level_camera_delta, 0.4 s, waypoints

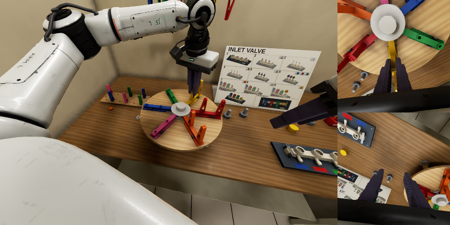R 292 209 175, 8 93 36, -99 12 -10, 50. L 104 280 398, 12 98 14, -76 0 64, 11. Base. Head 28 46. Camera 443, 0 72 70, 100 0 0

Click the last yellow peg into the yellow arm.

R499500501499500500500 L499499500500501501516 B500500500
